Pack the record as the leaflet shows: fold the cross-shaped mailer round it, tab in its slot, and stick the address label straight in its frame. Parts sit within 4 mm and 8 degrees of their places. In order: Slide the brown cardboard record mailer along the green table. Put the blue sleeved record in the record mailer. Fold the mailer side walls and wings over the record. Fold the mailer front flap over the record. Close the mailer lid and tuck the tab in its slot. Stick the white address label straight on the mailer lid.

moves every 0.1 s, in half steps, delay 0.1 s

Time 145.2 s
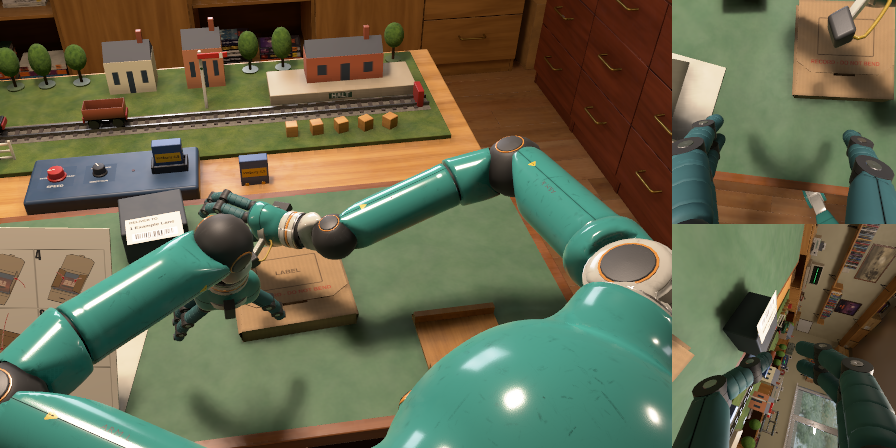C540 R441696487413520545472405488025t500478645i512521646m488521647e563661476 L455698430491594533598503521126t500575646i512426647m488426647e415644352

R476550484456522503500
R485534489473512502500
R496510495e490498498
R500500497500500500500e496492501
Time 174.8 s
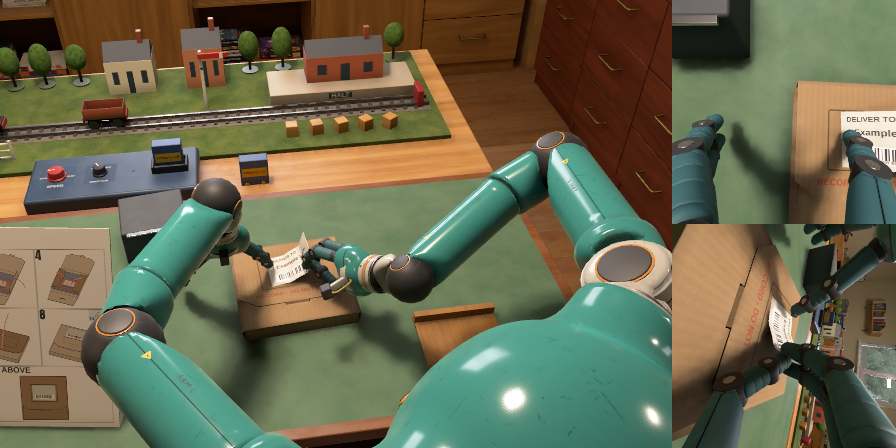C540 R484714477436546562467411532000t500499642i512505645m488504645e581661479 L447718477492593537598500521126t500575646i512426647m488426647e435658383

R500500487e489498499
R495500488
R494500490
R492498494
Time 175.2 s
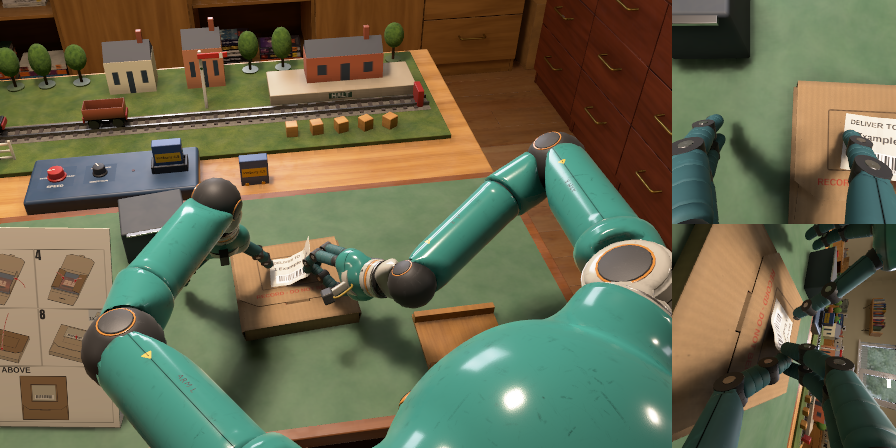C540 R484714474436546562467411532000t500499642i512505645m488504645e580661478 L447718477492593537598500521126t500575646i512426647m488426647e435658383

R490500498
R491500502
R491500505
R491500508
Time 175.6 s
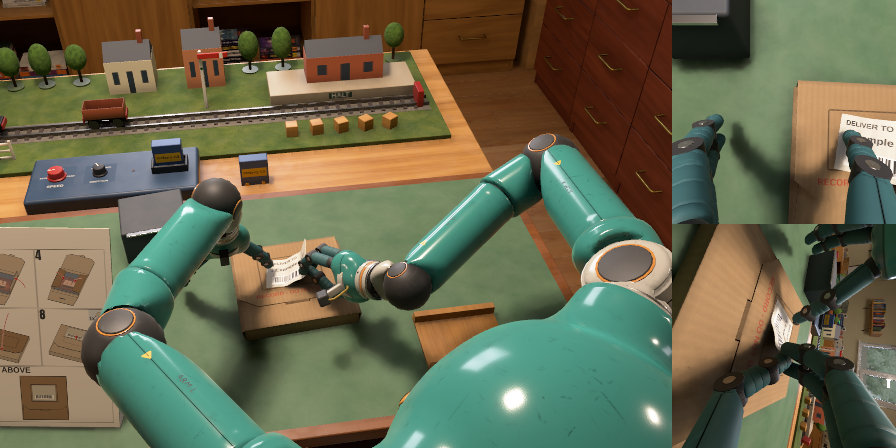C540 R483714474436546562467411532000t500499642i512505645m488504645e578662478 L447718477492593537598500521126t500575646i512426647m488426647e435658383

R495500509
R498500507
hold
hold
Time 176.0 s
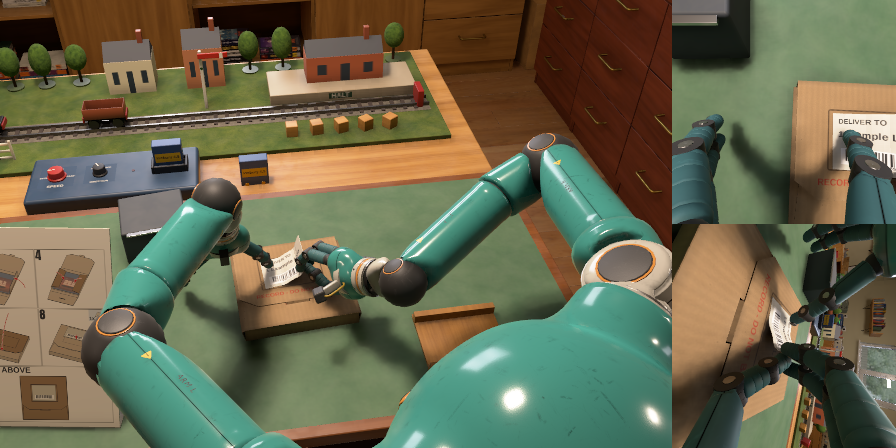C540 R481714476436546562467411532000t500499642i512505645m488504645e578662478 L447718477492593537598500521126t500575646i512426647m488426647e435658383

hold
L498510501
L498518501
L498518501
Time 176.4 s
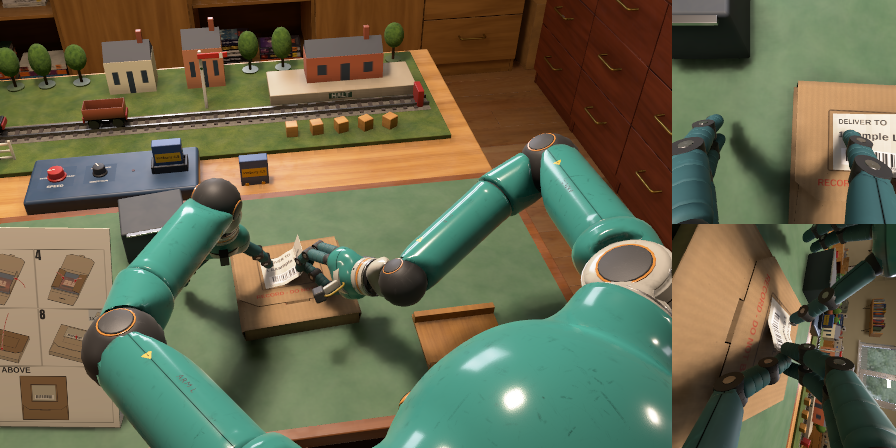C540 R481714476436546562467411532000t500499642i512505645m488504645e578662478 L446718477492593537598500521126t500575646i512426647m488426647e435658383

L498514501
L500512500
L500514500t500499500
L500514500
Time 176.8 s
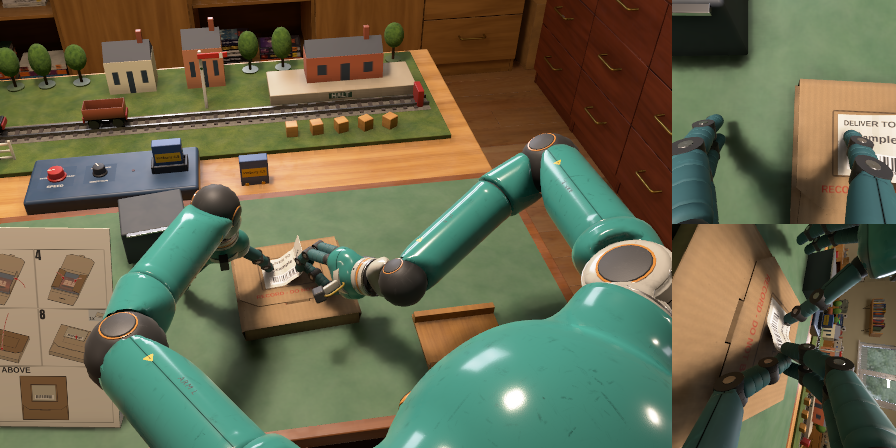C540 R481714476436546562467411532000t500499642i512505645m488504645e578662478 L446721477493593537598499520126t500576646i512426647m488426647e435659383

R500500500
R498496501t500502499i500496498m500496498
R498494501t500495502i500502500m500502500
R498492504t500484503i500511501m500512501 Lt500497501
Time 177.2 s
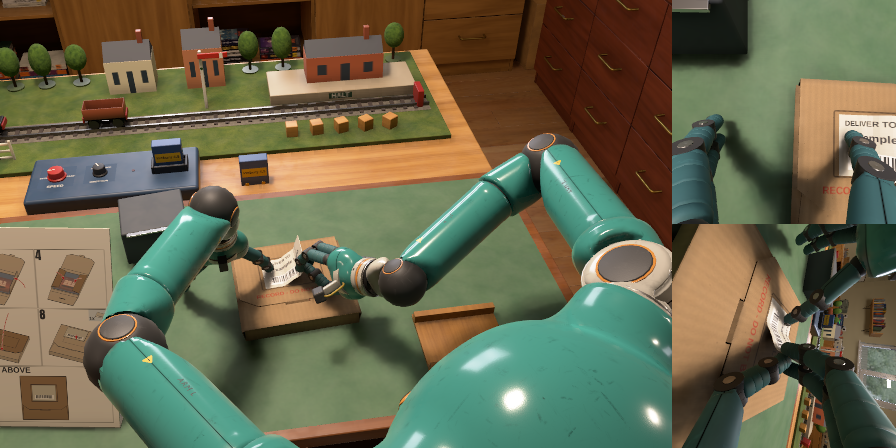C540 R481714475436546562467411532000t500499642i512505645m488504645e577662478 L446721477494593537598498520126t500577645i512426647m488426647e435660382

R498492504t500488503i500507501m500507501
R498492504t500481502i500514501m500513501 L502510499
R497494503t500489502i500505501m500505501 Lt500497501
R497494503t500483501i500511501m500511501
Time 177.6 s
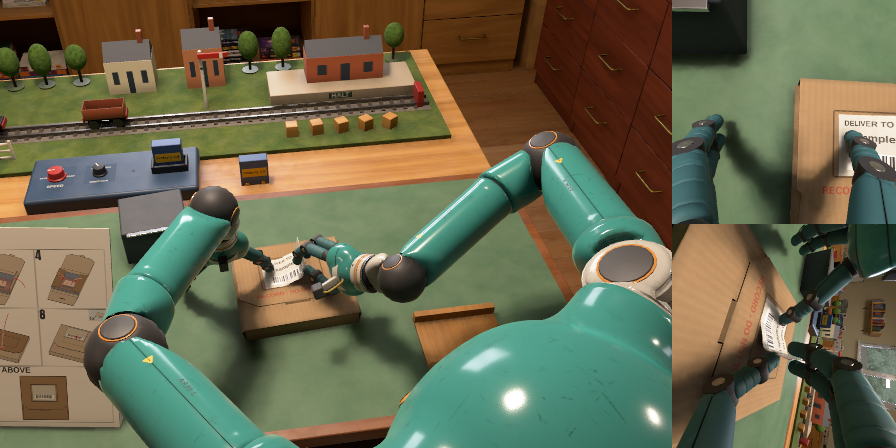C540 R481712476436546562467411532011t500485645i512513646m488513646e578661478 L446721477494593538598498520126t500576645i512426647m488426647e435660382

R497494503t500489500i500505500m500505500 Lt500496502
R497492503t500485499i500510500m500510500
R497492500t500492499i500505500m500505500
R498492501t500489499i500509500m500509500
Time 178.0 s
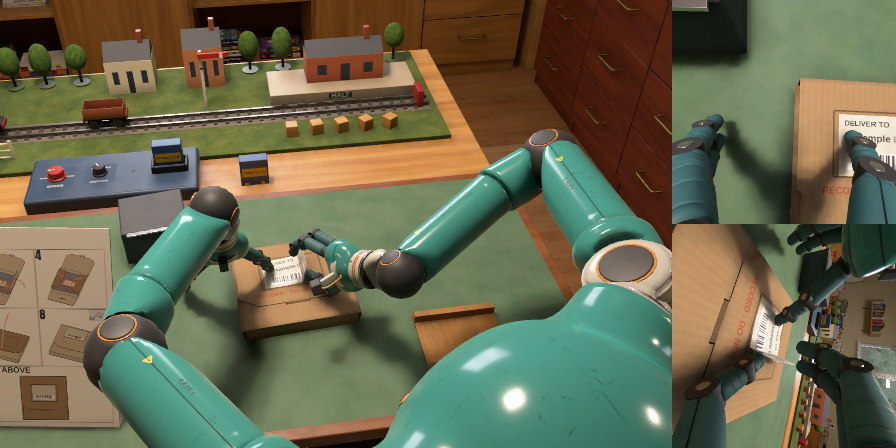C540 R480711477436546562467411532036t500469646i512522647m488522647e578660479 L446721477494593538598498520126t500576645i512426647m488426647e435660382

R497492503t500491499i500507500m500508500 Lt500495502
R497492503t500490499i500508500m500509500
R497494503t500492499i500507500m500508500
R497494503t500493500i500507500m500507500
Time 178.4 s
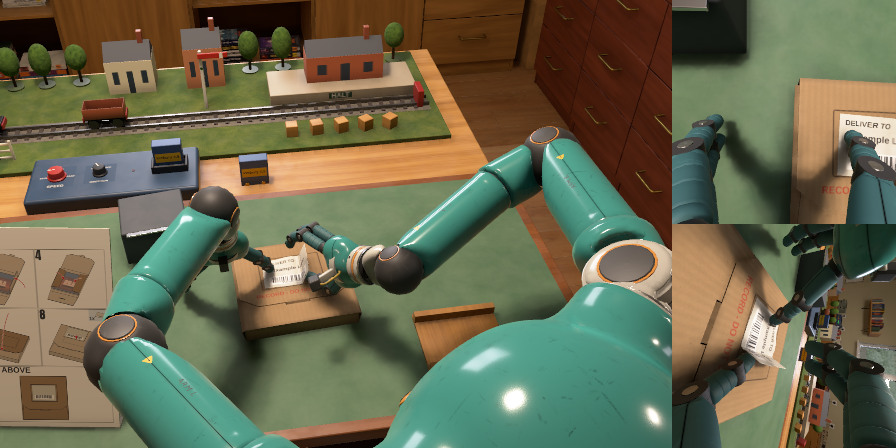C540 R480709477436545562467411532056t500458645i512531647m488532647e578659479 L446721477494593538598498520126t500576645i512426647m488426647e435660382

R498494501t500493500i500508500m500507500e494488500 Lt500494502
R498494501t500494500i500507500m500507500
R497494503t500494500i500507500m500507500
R497494503t500494500i500506500m500506500
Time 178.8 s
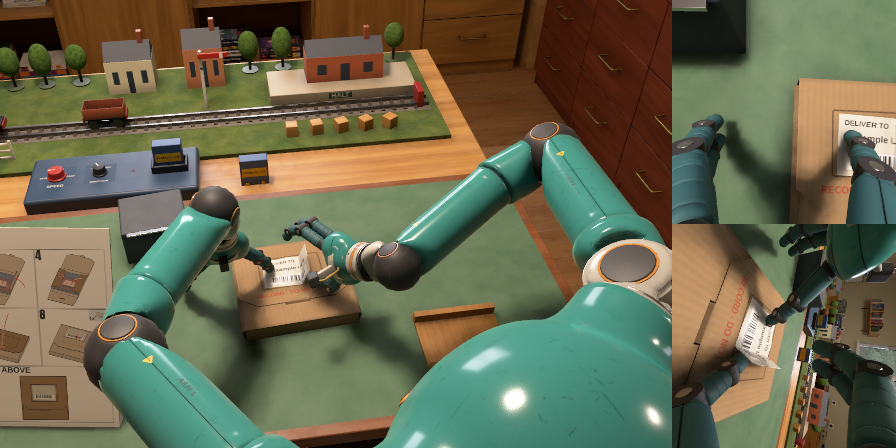C540 R479708477436545562467411531071t500451644i512540647m488540647e577657479 L447721477494593538598498520126t500576645i512426647m488426647e435660382

R498492504t500494500i500506500m500506500
R498492504t500494500i500506500m500506500 Lt500494503
R497494503i500505500m500505500
R495494504t500494500i500507500m500507500
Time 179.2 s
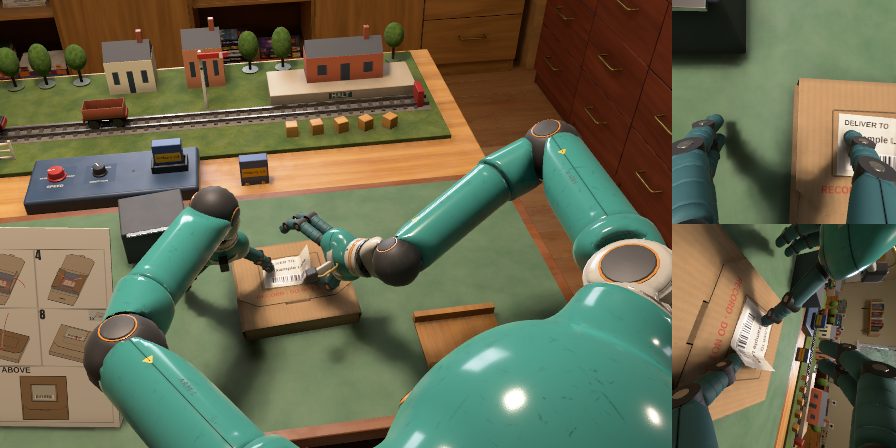C540 R479706478436546562467411532085t500445645i512547647m488547647e577656479 L447721477494592538598498520126t500576645i512426647m488426647e435660382

R495494504t500497500i500504500m500504500
R498494504t500494500i500507500m500507500
R498494504t500498501i500504500m500504500
R497492503t500493500i500508500m500508500 Lt500494502
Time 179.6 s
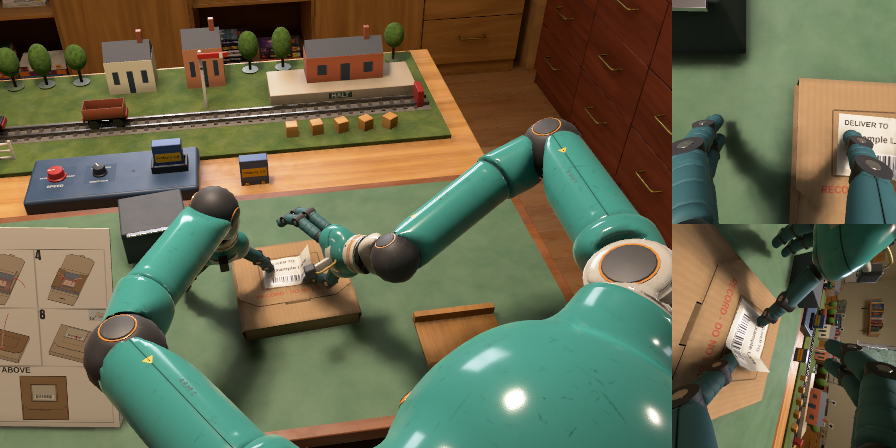C540 R478705479436546562467411532096t500440645i512553647m488553647e577655479 L447721477494592538598498520126t500575646i512426647m488426647e435660382

R495492504t500497500i500504500m500503500
R495492504t500492499i500508500m500508500
R498494504t500496499i500504499m500504499
R498494504t500490498i500509499m500509499
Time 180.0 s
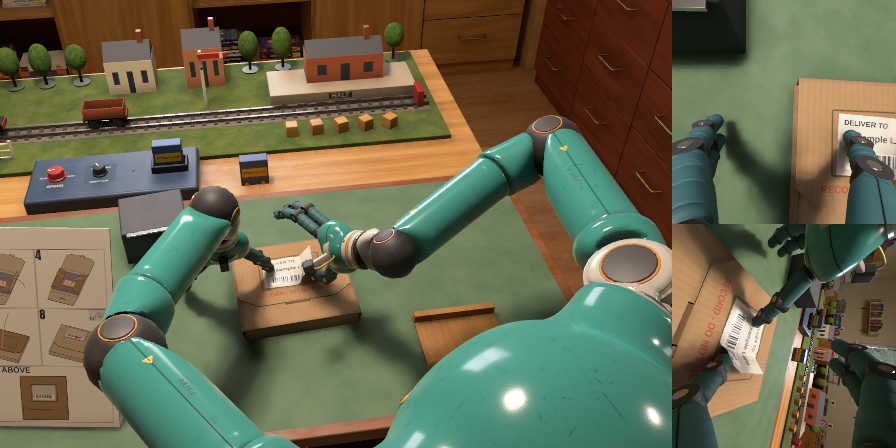C540 R477703479436545562467411532109t500434645i512560647m488559647e577654479 L447721477494592538598498520126t500575646i512426647m488426647e435660382

R497494503t500496500i500503500m500504500 Lt500494502
R497494503t500493499i500509500m500509500
R497494503t500498501i500506500
Rt500500501
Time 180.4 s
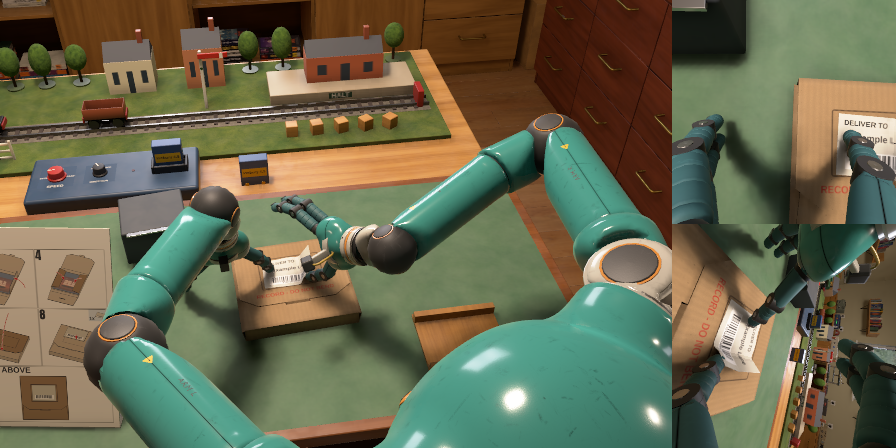C540 R477701480436546562467411532125t500426644i512567647m488568647e577653479 L447721477494592538598498520126t500575645i512426647m488426647e435660382

Rt500504502
Rt500504502
Rt500504502
hold
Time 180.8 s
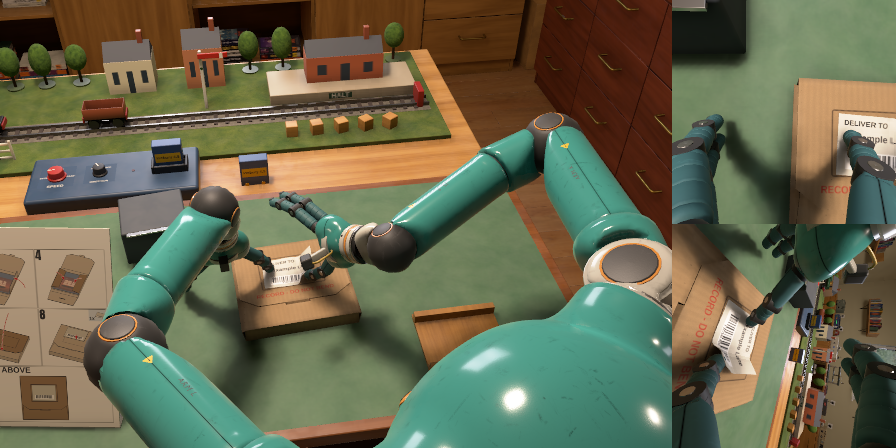C540 R477701480436545562467411532126t500427645i512572646m488572646e577653479 L447721477494592538598498520126t500575645i512426647m488426647e435660382

R500500503
R501500504
R502500506
R502502506t500499500
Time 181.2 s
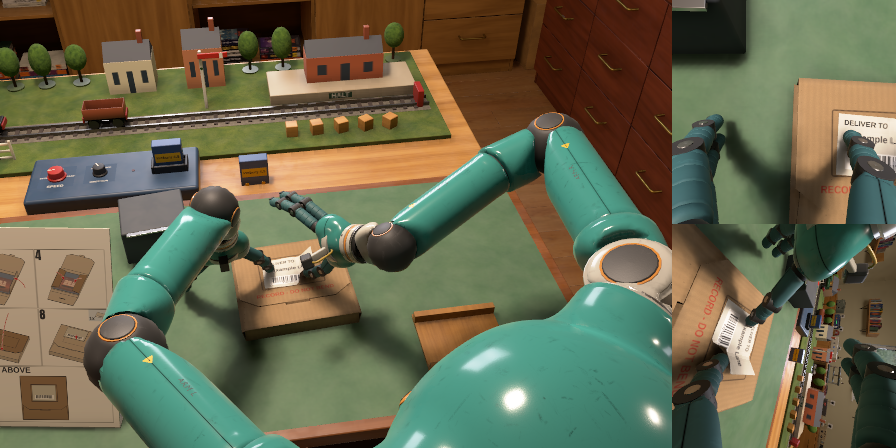C540 R477701480436545562467411532126t500429646i512572646m488572647e577653479 L447721477494592538598498520126t500575645i512426647m488426647e435660382

hold
R500502503t500499499
Rt500499499
Rt500498499 Lt500493502
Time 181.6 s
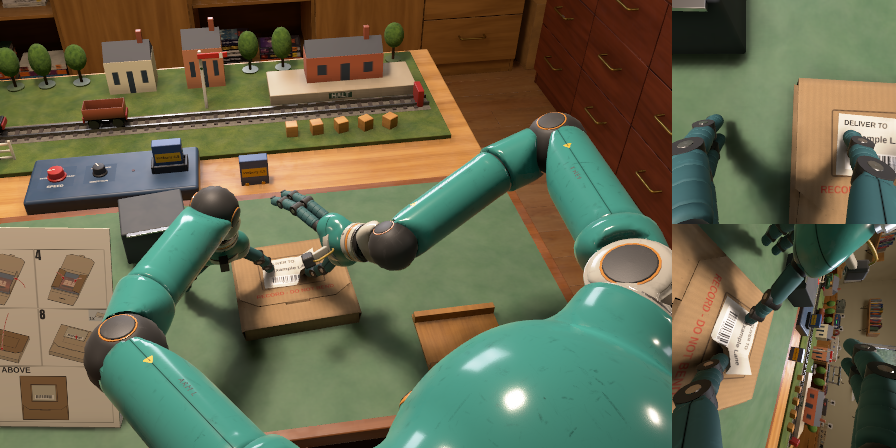C540 R477701481436546562467411532126t500428646i512572646m488572647e578653479 L447721477494592538598498520126t500575645i512426647m488426647e435660382

R500500500
R509500492
R518502485
R526498478 Lt500493503
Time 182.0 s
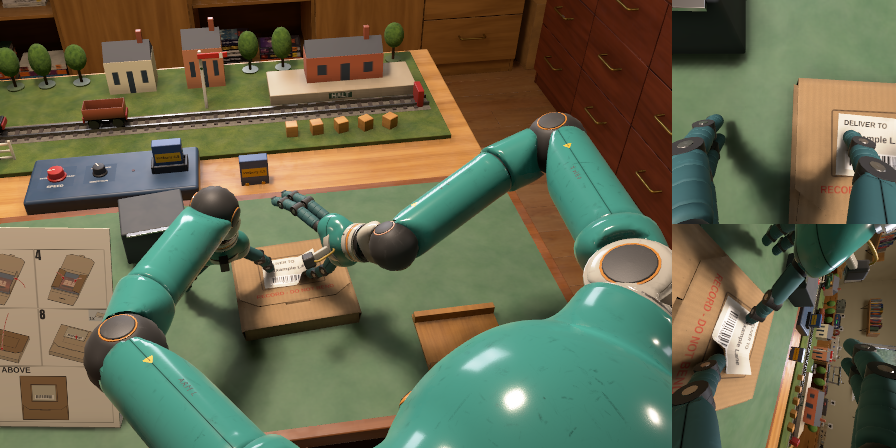C540 R478701480436546562467411532126t500426645i512572646m488572647e578653479 L447721477495593538598498520126t500575645i512426647m488426647e435660382

R531490474e513490500
R529480476e513480500
R525474479 Lt500491504
R515480487
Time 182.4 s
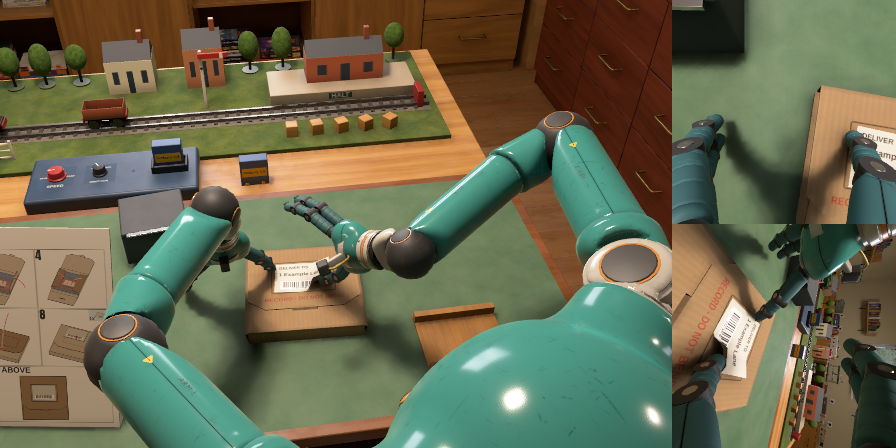C540 R484699476436545562468411531126t500425645i512572646m488572647e581652479 L447721477495593538598498520126t500578644i512426647m488426647e435660382

Lt500492503
hold
hold
hold
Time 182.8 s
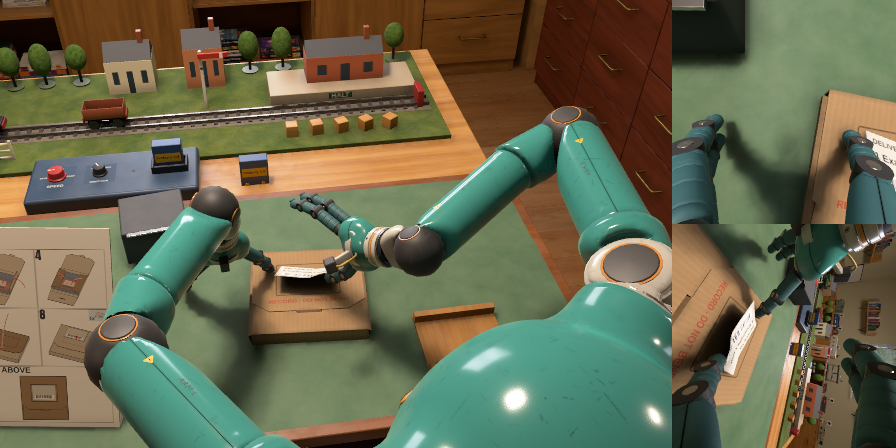C540 R486697474436545562467411532126t500426645i512572646m488572647e583650479 L447721477494593538598498520126t500575646i512426647m488426647e435660382

hold
R495492504
R492484506
R489478509
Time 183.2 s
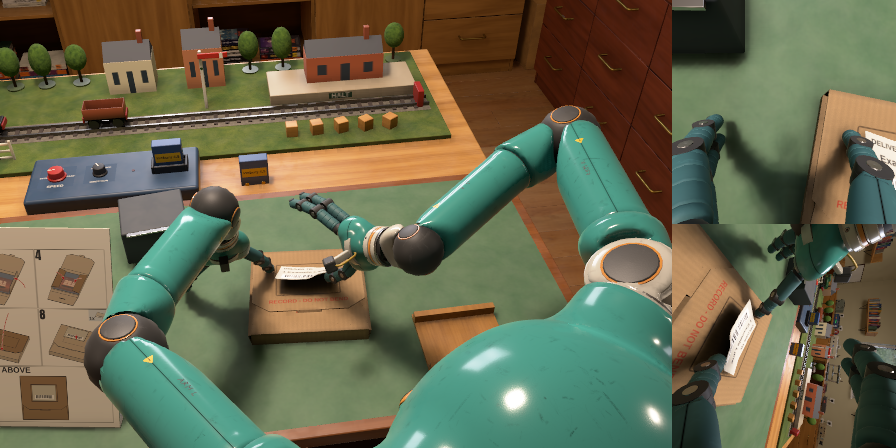C540 R485696474436545562467411532126t500426645i512572646m488572647e582650479 L447721477495593538598498520126t500575646i512426647m488426647e435660382

R486476509
R485474510 Lt500493502
R485476510
R486478509 Lt500494502
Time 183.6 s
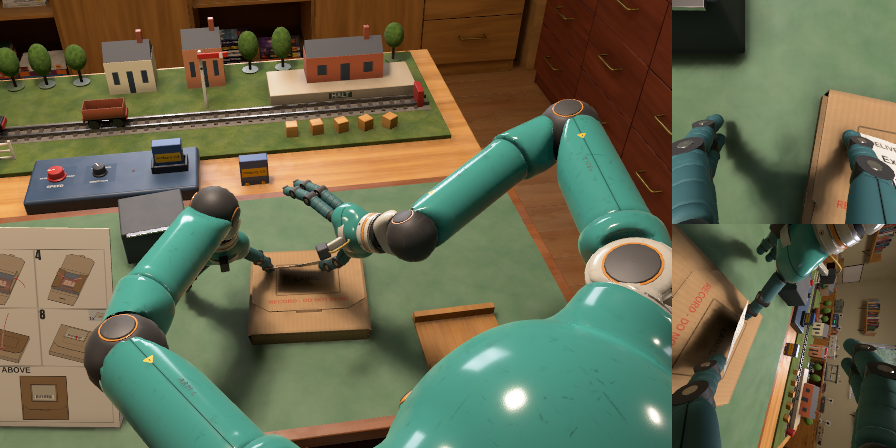C540 R483691476436546562467411532126t500426645i512572646m488572647e582647479 L447721477495593538598498520126t500575646i512426647m488426647e435660382

R490482506
R494486505e496486498
R495490504e496486498
R498492501
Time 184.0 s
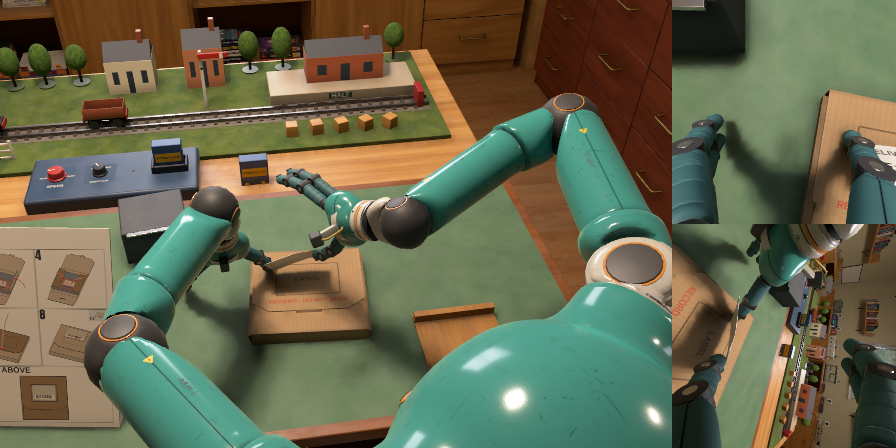C540 R481686477436546562467411532126t500426645i512572646m488572647e581644479 L447721477494593538598498520126t500575645i512426647m488426647e435660382

R500492500
hold
hold
hold
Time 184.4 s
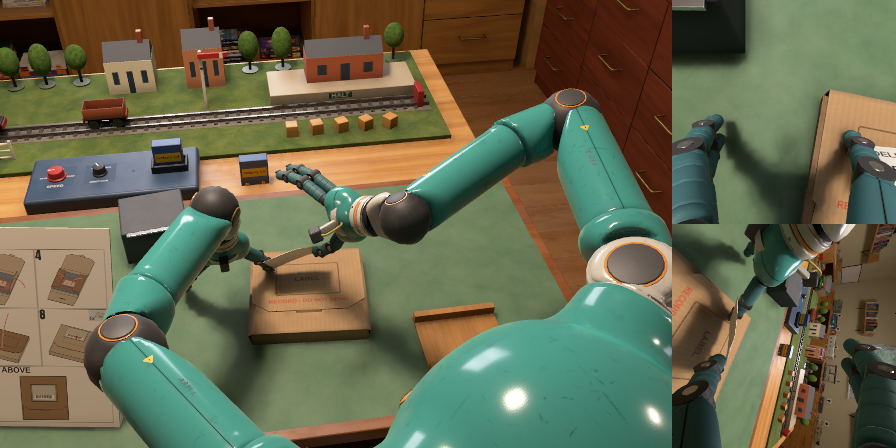C540 R481685477436546562467411532126t500426645i512572646m488572647e581642479 L447721477494593538598498520126t500575645i512426647m488426647e435660382

R507502505500504500500
R511502509500510500500
R507504515500514500500
R502506514500514500500
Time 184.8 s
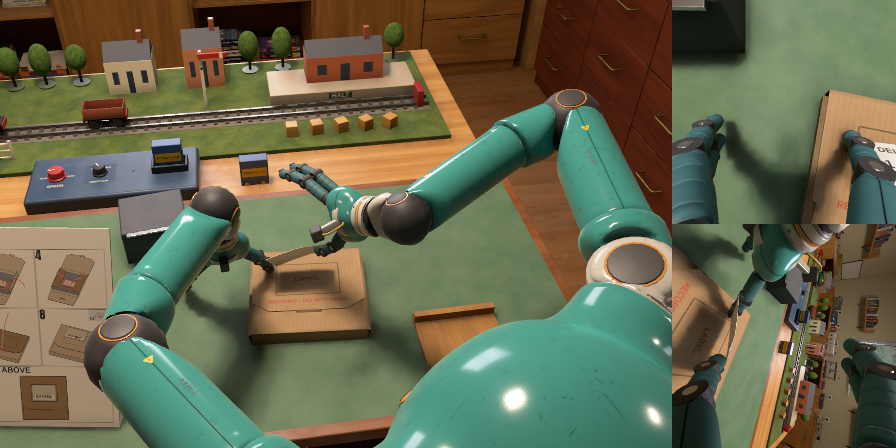C540 R482685478438545564469411533126t500426645i512572646m488572647e581643479 L447721477494593538598498520126t500575645i512426647m488426647e435660382

R498510510500510500500
R497512505
R498510501
hold
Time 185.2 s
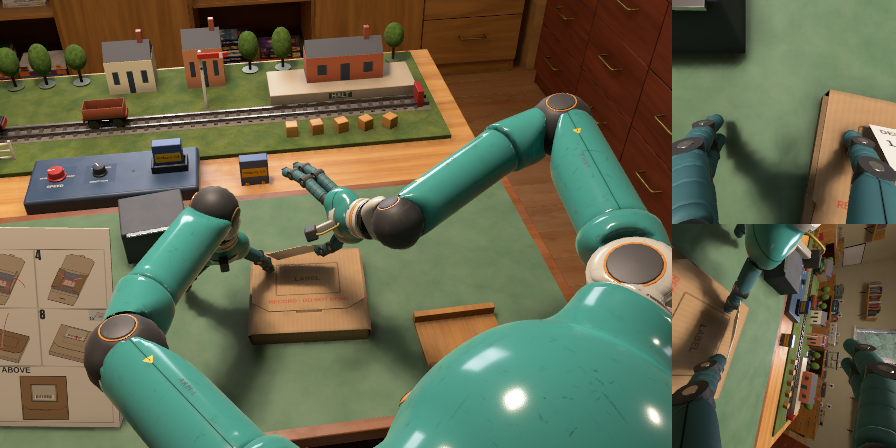C540 R482686480443545568471411535126t500426645i512572646m488572647e578645479 L447721477494593538598498520126t500575645i512426647m488426647e435660382

hold
Lt500493503
hold
R496502495
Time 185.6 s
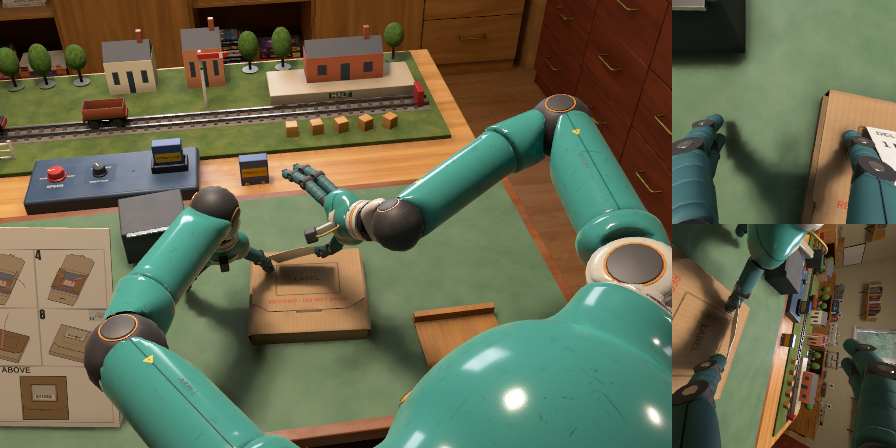C540 R482687480443545568471411535126t500426645i512572646m488572647e578645479 L447721477494593538598498520126t500575645i512426647m488426647e435660382

R495506491t500500499 Lt500492503
R502514493 Lt500493503
R512522495
R516524497
